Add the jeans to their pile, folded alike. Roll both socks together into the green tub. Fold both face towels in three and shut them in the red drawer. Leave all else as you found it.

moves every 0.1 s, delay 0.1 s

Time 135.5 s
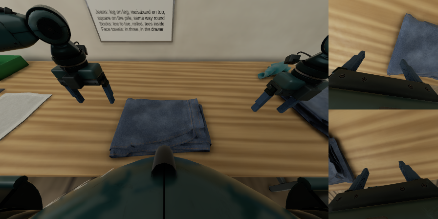C548 R587574317491600500600509500082e634533254 L441570325500600500600500499100e381519280 E500548

R454507507500500505495e492488524
R454507508500500506500e490489526
R454508507500500505495e488491528
R454508507500500505500e486492529
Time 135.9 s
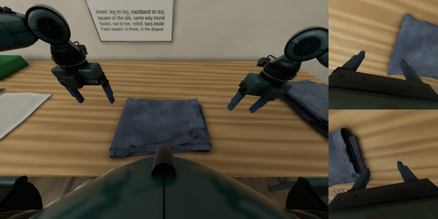C548 R567577320484599500599516500072e630528265 L441570325500600500600500499100e381519280 E500548

R455508507500500505500
R460512505
R466516502
R469518500501500501500
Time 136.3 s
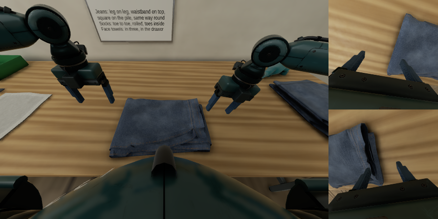C548 R549582322480598499598520500071e623526278 L441570325500600500600500499100e381519280 E500548

R472517500
R483511500
hold
hold
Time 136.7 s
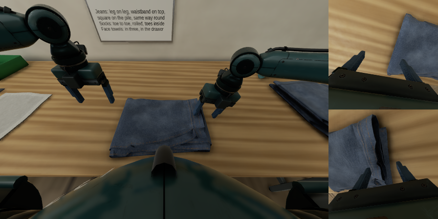C548 R540588322479598500598521500071e618526286 L441570325500600500600500499100e381519280 E500548

hold
hold
hold
R495511501500500499508e494500507
R490521502500500498500e489501513
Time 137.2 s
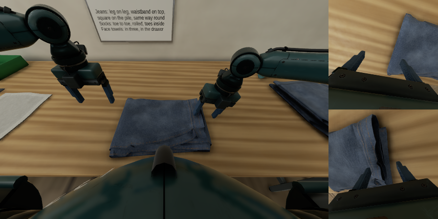C548 R540588322479598500598521500071e618526286 L441570325500600500600500499100e381519280 E500548

R492520502
R497513501
R500510500
R500509500
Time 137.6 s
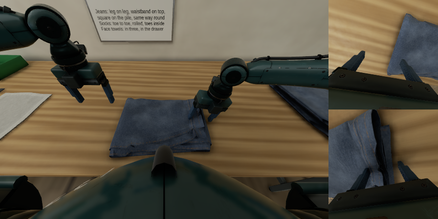C548 R537596323481598500598519500079e615528290 L441569325500600500600500500100e381519280 E500548

R500506500
hold
hold
R497502500500500501480
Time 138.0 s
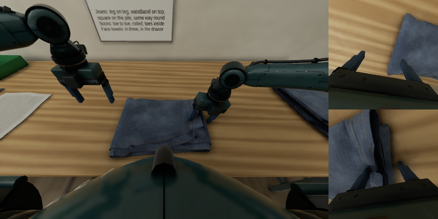C548 R537597323480598500598520500079e615528290 L441569325500600500600500499100e381519280 E500548

R493503500500500503460
R491503500500500504500
R489504500500500505460
R487505500500499507500
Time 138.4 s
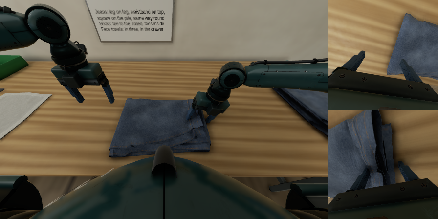C548 R535597323478597500597522499081e614529291 L440569325500600500600500499100e381519280 E500548

R486506500500499509460
R486506500500500509460
R487506500500500508490
R490506500500500506490
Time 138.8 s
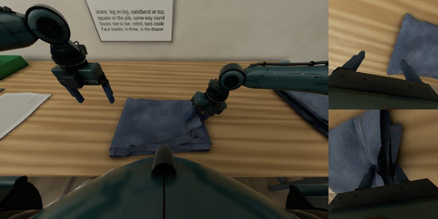C548 R531597323468595500595532500043e615531291 L441569325500600500600500499100e381519280 E500548

R495506499500500503490
R496506499500500502490
R498505499499500501490
R499505499499500500490
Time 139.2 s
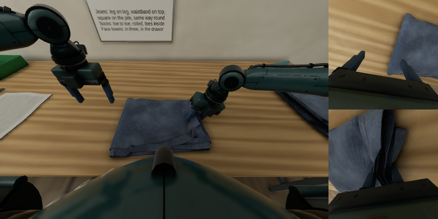C548 R530597323466594501594534500033e615532291 L441569325500600500600500499100e381519280 E500548

R500507500499500500490 L500500501
R500507499499500500490
R501507499499500499490
R500507499499500499490
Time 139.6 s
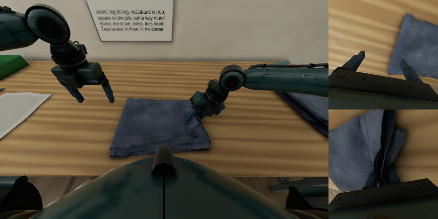C548 R529597323465594500594535500026e616532290 L441569325500600500600500499100e381519280 E500548

R500508499499500499490
R501508499499500499490
R501508499499500498490
hold
hold
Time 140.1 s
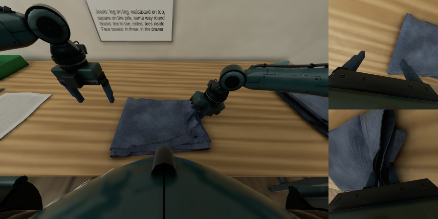C548 R529597323464593501593536500025e616532290 L441569325500600500600500499100e381519280 E500548

hold
R500494499499500496500
R499480499499500494500e491482506
R498471500500500493490e490478506
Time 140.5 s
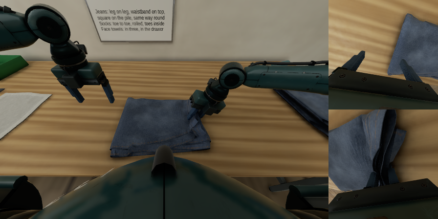C548 R529594323467594500594533500022e615531291 L441569325500600500600500499100e381519280 E500548

R498466500500500493490
R498464500500500493490
R498467500500500494500
R499478500
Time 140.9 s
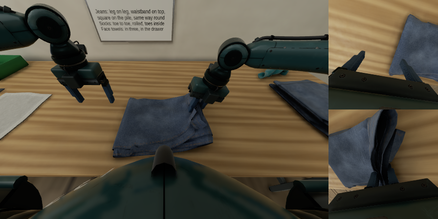C548 R528579323478598500598522500021e610520293 L441569325500600500600500499100e381519280 E500548

R500491500500500499500
hold
hold
hold
hold
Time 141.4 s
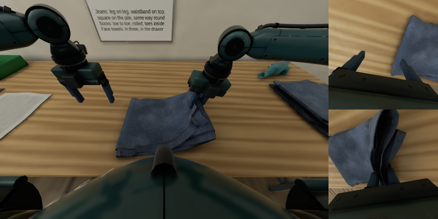C548 R528577323479598500598521500020e609519293 L441569325500600500600500499100e381519280 E500548

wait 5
R495485500500500497500
R489470500500500495500
R485462500500500494500e477474508
R486463500500500494500e476473506
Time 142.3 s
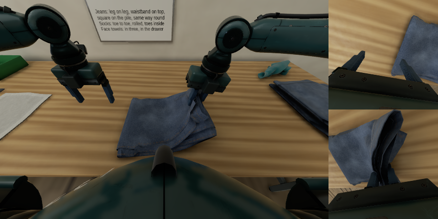C548 R526571323483598500598517500020e606516295 L441570325500600500600500500100e381519280 E500548

R487464500500500493500
R488464500500500494500
R493467500500500495500
R500470499500500495500
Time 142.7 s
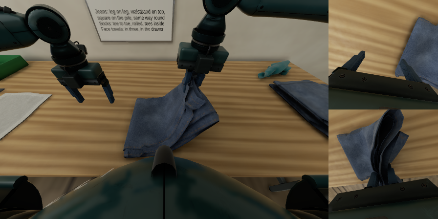C548 R520556323492600500600508499020e595506298 L441570325500600500600500499100e381519280 E500548

R503472499500500495500
R503474500500499495500
R502484500
R501493500500500499500
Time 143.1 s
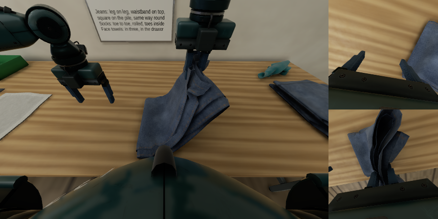C548 R520545323499600500600501500020e591500297 L441570325500600500600500499100e381519280 E500548

hold
hold
hold
hold
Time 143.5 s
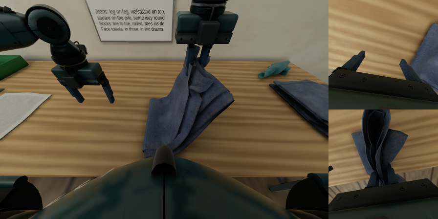C548 R520543323500600500600500500020e590499297 L441570325500600500600500499100e381519280 E500548

Re500497498 L500499500
R500495499e500493498 L500496500e500495499
R500489499e500489499 L500491500e500490499
R500483500e500484500 L500485499e500485499
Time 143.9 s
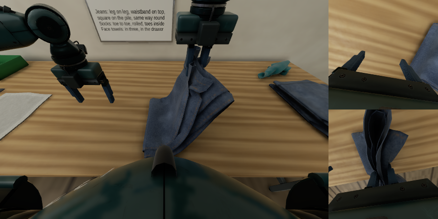C548 R520543323500600500600500500020e590499296 L440569325500600500600500500100e381519280 E500548

R500478500e500480500 L500480499e500481500
R500474500e499477499 L500475500e500477500
R500473499e499477499 L500474500e500478500
R500475499e499478499 L500477500e500479500
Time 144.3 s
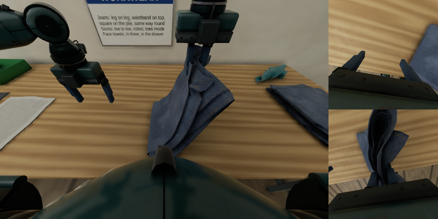C548 R520542323500600500600500500020e590498296 L440569325500600500600500500100e381518280 E500548

R500477500e500479500 L500480500e500480500
R500478500e500479500 L500480500e500479500
R500477500e500478500 L500479500e500479499
R500479499e500479500 L500480499e500480499
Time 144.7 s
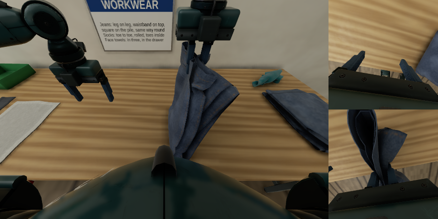C548 R520542323500600500600500500020e590497296 L440568325500600500600500500100e381517280 E500548

R500478500e500479500 L500480499e500480500
R500477500e500478500 L500479500e500479500
R500476500e500478500 L500478500e500478500
R500477499e500478500 L500479500e500478499
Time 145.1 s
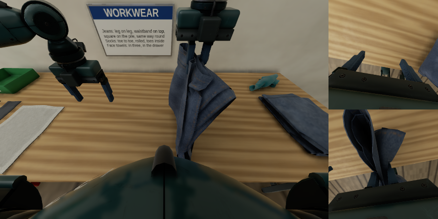C548 R521542323500600500600500500020e590498296 L441568325500600500600500500100e381518280 E500548

R500478499e500479500 L500480499e500479499
R500477500e500479500 L500479499e500480500
R500477500e500478500 L500479500e500480500
R500476499e500477500 L500479500e500479500
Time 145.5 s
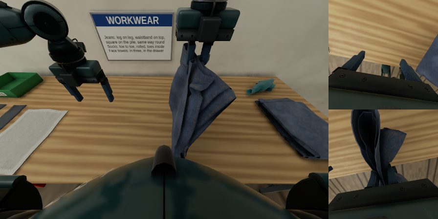C548 R521542323500600500600500500020e590498296 L441568325500600500600500499100e381518280 E500548

R500477499e500477500 L500479500e500478499
R500479500e500479500 L500481500e499479499
R500485500e500482501 L500486500e499482500
R499490500e501489501 L500492500e499489500
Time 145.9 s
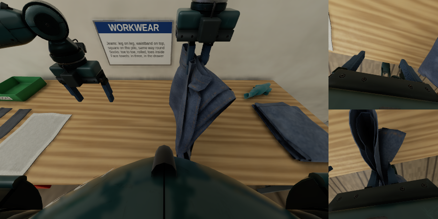C548 R521542323500600500600500500020e590498296 L441568325500600500600500500100e381518280 E500548

Re500496500
hold
R500497499
hold
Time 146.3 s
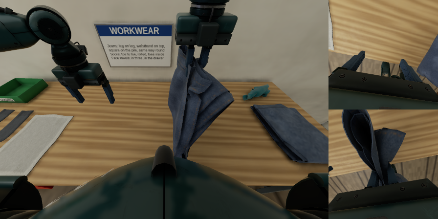C548 R520543323500600500600500500020e590499296 L441570325500600499600500500100e381519280 E500548

L500499499
R500498500
hold
hold
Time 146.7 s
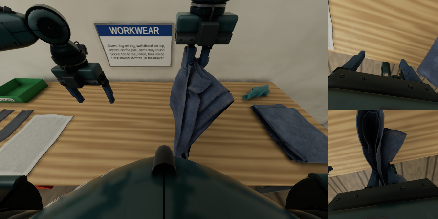C548 R520543323500600500600500500020e590499296 L441570325500600500600500499100e381519280 E500548

hold
hold
hold
hold
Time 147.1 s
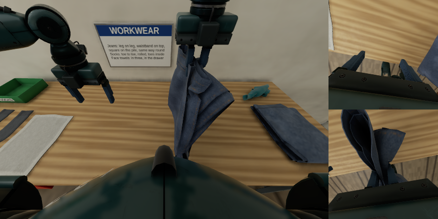C548 R520543323500600500600500500020e590499296 L441570325500600500600500499100e381519280 E500548

hold
hold
hold
hold
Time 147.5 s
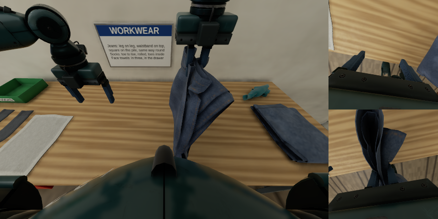C548 R520543323500600500600500500020e590499296 L441570325500600500600500499100e381519280 E500548

hold
hold
hold
hold
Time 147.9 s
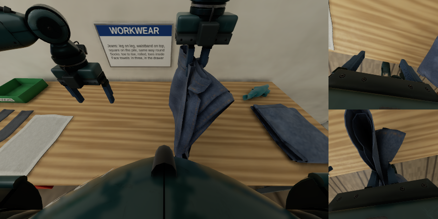C548 R520543323500600500600500500020e590499296 L441570325500600500600500499100e381519280 E500548

hold
hold
hold
hold
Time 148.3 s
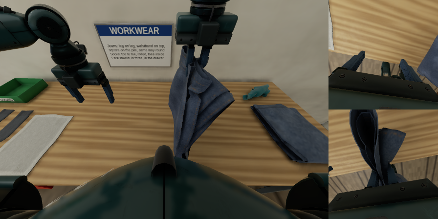C548 R520543323500600500600500500020e590499296 L441570325500600500600500499100e381519280 E500548

hold
hold
hold
hold
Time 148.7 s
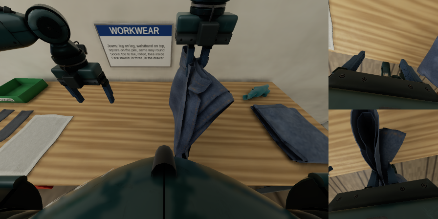C548 R520543323500600500600500500020e590499296 L441570325500600500600500499100e381519280 E500548

hold
hold
hold
hold
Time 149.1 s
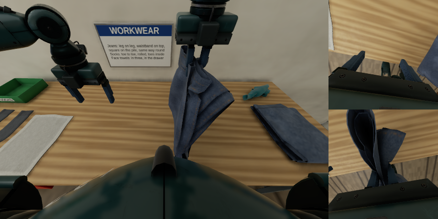C548 R520543323500600500600500500020e590499296 L441570325500600500600500499100e381519280 E500548

hold
hold
hold
hold
hold
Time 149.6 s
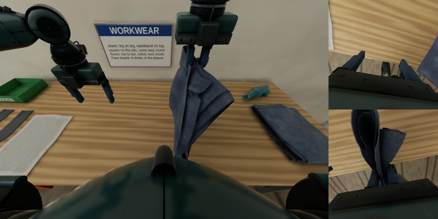C548 R520543323500600500600500500020e590499296 L441570325500600500600500499100e381519280 E500548

hold
hold
hold
hold
hold
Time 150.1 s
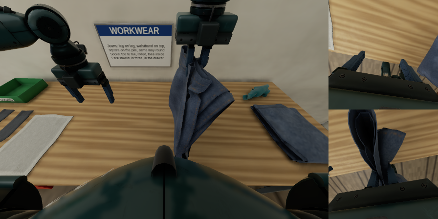C548 R520543323500600500600500500020e590499296 L441570325500600500600500499100e381519280 E500548

hold
hold
hold
hold
hold
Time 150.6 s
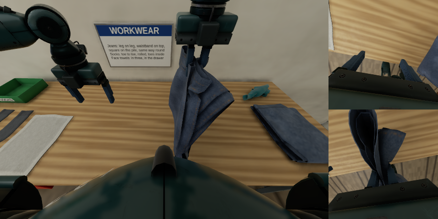C548 R520543323500600500600500500020e590499296 L441570325500600500600500499100e381519280 E500548

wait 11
R504498498500493500500
R509498497500486500500
R511498496500482500500
R511498496499482500500
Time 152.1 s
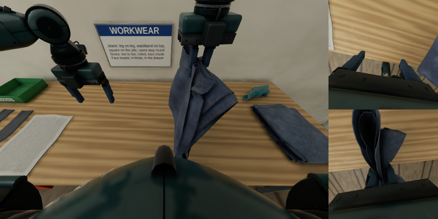C548 R523543322500600500599500513020e592500296 L441570325500600500600500499100e381519280 E500548

R511498496499482500500
R511498496500482500500
R511498496500482500500
R510498496500482500500e509503496
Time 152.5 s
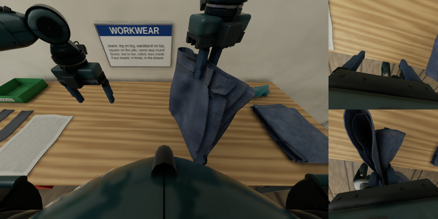C548 R528543321500600500591500541020e598504295 L441570325500600500600500499100e381519280 E500548

R510498496500482500500e509503495
R510498496500483500500e509504496
R511498496499483500500e509506497
R511498496500482500500e509505496
